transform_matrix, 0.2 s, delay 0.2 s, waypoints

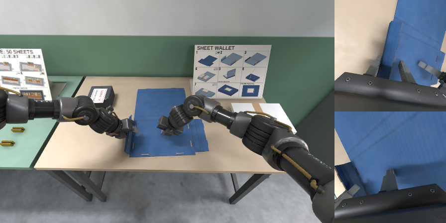R 594 18 836, 26 35 -90, -13 -91 -40, 0. L 581 172 855, 36 -33 -87, 5 -93 37, 49. Base. Head 0 48. Camera 126 -1 1509, 67 0 -74, 0 -100 0
right matrix: 0.956 -0.132 0.264 0.594 -0.223 -0.909 0.353 0.018 0.193 -0.396 -0.898 0.836; gripper: 0.000
left matrix: 0.932 0.046 0.359 0.581 0.171 -0.929 -0.327 0.172 0.318 0.366 -0.874 0.855; gripper: 0.049
base: 0.000 0.000 0.000
head: -0.001 0.839

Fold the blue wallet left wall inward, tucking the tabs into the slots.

right matrix: 0.957 -0.137 0.254 0.594 -0.225 -0.907 0.357 0.021 0.182 -0.399 -0.899 0.826
left matrix: 0.934 0.038 0.355 0.583 0.195 -0.886 -0.420 0.158 0.299 0.461 -0.835 0.857; gripper: 0.048
